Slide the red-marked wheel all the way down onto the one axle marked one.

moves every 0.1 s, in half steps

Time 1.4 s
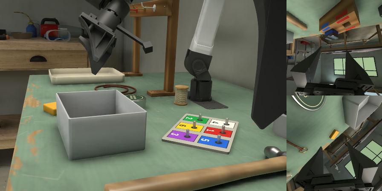C514 R470527431450568446520448417075 L521511288422561488499479402075

R500500500500500500460
R501498480502496496460
R506494450506490490460
R507488420509486484460
R511482402511480482469
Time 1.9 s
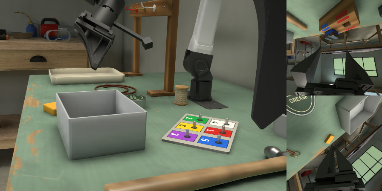C514 R471526419459573445523450417000 L521511288422561488499479402075

R514480393513478480500
R518484389513476480500
R518490385513476480500
R520498383513476480500
R522506383515476479500
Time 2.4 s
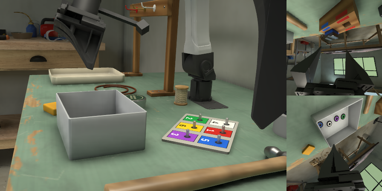C514 R475523391483582446533453418000 L521511288422561488499479402075

R522514385515476479500
R524518387515476477500
R524522389513476476500
R523524401511478480500
R521522419509480484500
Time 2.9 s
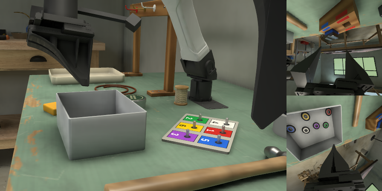C514 R478526364506587452543454422000 L521511288422561488499479402075

R518516447508484488500
hold
hold
hold
R508508498
R524518505500500500500
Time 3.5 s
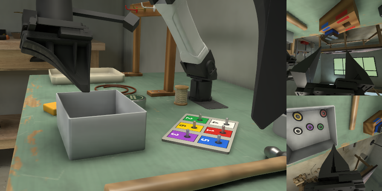C514 R480527359510588454545454423000 L521511288422561488499479402075

R544532513498504504500
R563540520
R565536518496504504500
R558534514494504504500
R552536512
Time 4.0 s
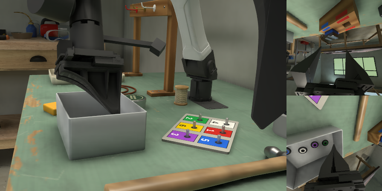C514 R492537362510588454543454422000 L521511288422561488499479402075

R536550503498502502500
R524562497502502500500
R512550496
R506540498502500500500
R500536504502500498500
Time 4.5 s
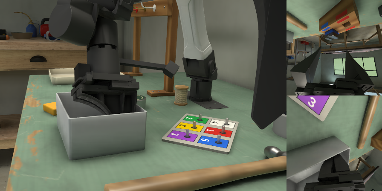C514 R498547362508587452543453423000 L521511288422561488499479402075

R494532512502500496500
R494518514498498498500
R491508520498498500500
R491508532502500500500
R491510542506500500500
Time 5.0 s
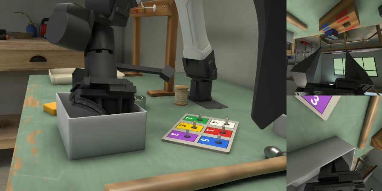C514 R497549364510585449543450425000 L521511288422561488499479402075

R489510544508500502500
R487508544
R489510544
R489506542
R487494532504500502500
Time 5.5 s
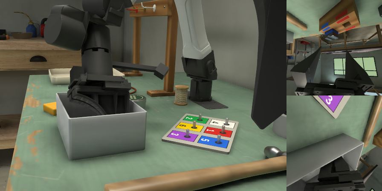C514 R494549371510586449543450425000 L521511288422561488499479402075

R485484523506502504500
R494488512514504504500
R502492502524504505500
R502492496532506507500
R504496494536506509500
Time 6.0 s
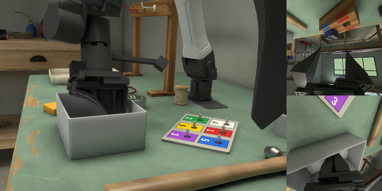C514 R494548373507591460542460418000 L521511288422561488499479402075

R506502496540508507500
R506504500542508505500
R504502500542508505500
R504500500540508507500
R504500500526506505500
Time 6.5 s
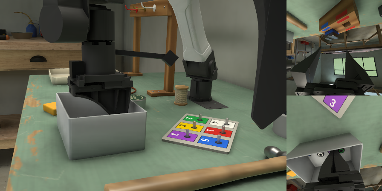C514 R495546373501600491538491408000 L521511288422561488499479402075

hold
hold
hold
R502508494500502504538
R504514490496502506500
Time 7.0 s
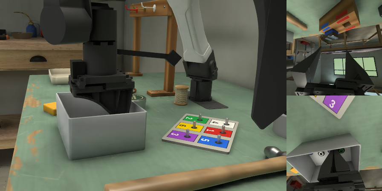C514 R495546372498600497537498407009 L521511288422561488499479402075

R506526494500500504500
R506532502504500502500
R502526500
R502528502
R502528504
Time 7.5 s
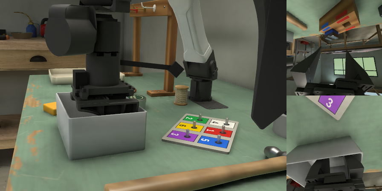C514 R496551371497600496537498407038 L521511288422561488499479402075

R502526504
R500510502502500500500
R496500502500500498500
R498500500
R498500498500500500500
hold
hold
R498500498500500500462
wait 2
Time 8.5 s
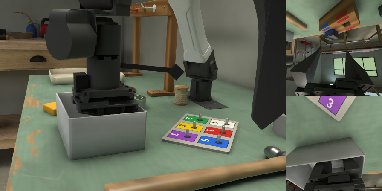C514 R496552372497600496537498407025 L521511288422561488499479402075

hold
hold
hold
R490472502
R484444507
R482418505498500502500
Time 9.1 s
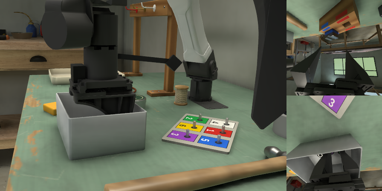C514 R494546373498600497537498407025 L521511288422561488499479402075

R490404504
R516396503498494504500
R544402505496486504500
R578436511496482502500
R607474514496480502500
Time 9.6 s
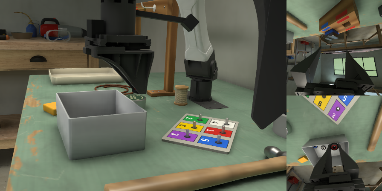C514 R505529373497600496545498411025 L521511288422561488499479402075

R623500524498480502500
R621506528498478500500
R617516526498480498500
R607528520496482496500
R597538517496484496500
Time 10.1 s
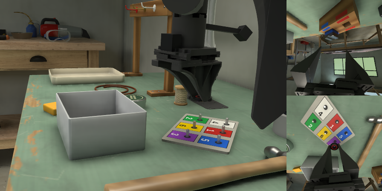C514 R531533378500600496559497419025 L521511288422561488499479402075

R585540515496484498500
R568536512496488500500
R550530510498490500500
R530516505
hold
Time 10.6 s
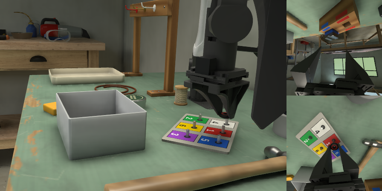C514 R546542381501600496567497426025 L521511288422561488499479402075

hold
hold
R500506500494496500500
R500514500492492500500
R500516502492490500500
R500510500492492500500
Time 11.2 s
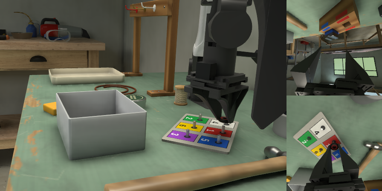C514 R546545382501600494569495428025 L521511288422561488499479402075

R502504500
hold
hold
hold
R500498498498502500500
R500500498500504500500
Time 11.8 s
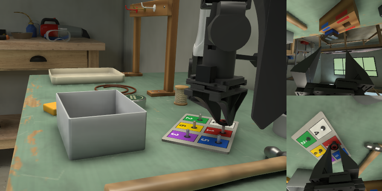C514 R546546382501600493570495428025 L521511288422561488499479402075

R502500498500504500500
hold
hold
R500508500504500500500
R500514504506500500500
R498516504508500500500
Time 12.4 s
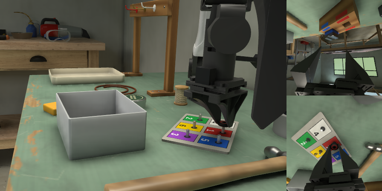C514 R546547382501600495569496428025 L521511288422561488499479402075

R500512504
R500516502504500500500
R500520502502500500500
R500526504
R498528504
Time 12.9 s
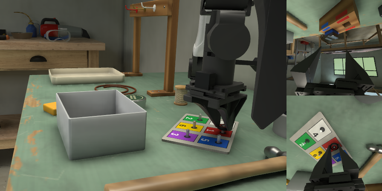C514 R546549382501600495569496428025 L521511288422561488499479402075

R500526504
R500520504500500500500
R498508502
R496500502500500502500
R498498500
hold
R496498498498500500500
hold
R498498500
R498496500500500502516
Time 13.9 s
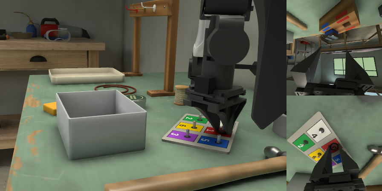C514 R546551382501600495569496428025 L521511288422561488499479402075

R494488498498502502500
R492476496
R494456496496500500500
R494442496492500500500
R496444500478500501500
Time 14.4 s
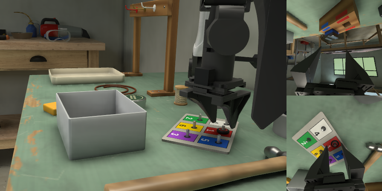C514 R545545382501600495569496427041 L521511288422561488499479402075

R500452504466498501500
R502456512460498499500
R500456514460498499500
R500456514460498501500
R502456512460498501500
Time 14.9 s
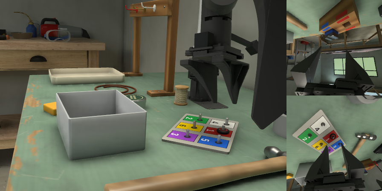C514 R545534384498593464569475432041 L521511288422561488499479402075

R502456512458498501500
R502456512460498501500
R502470508474498501500
hold
hold
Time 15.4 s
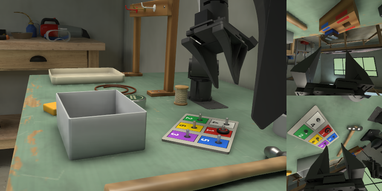C514 R545525386497582443569461439041 L521511288422561488499479402075

R502502500498496498500
hold
hold
hold
hold
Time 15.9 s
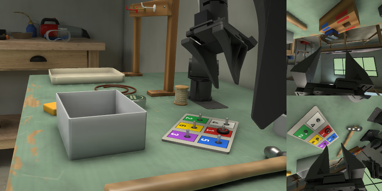C514 R545526386497582443569460440041 L521511288422561488499479402075

hold
hold
hold
hold
hold
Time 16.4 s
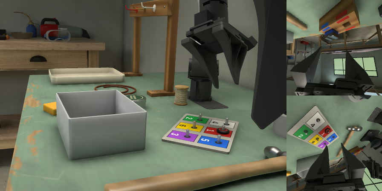C514 R545526386497582443569460440041 L521511288422561488499479402075

done
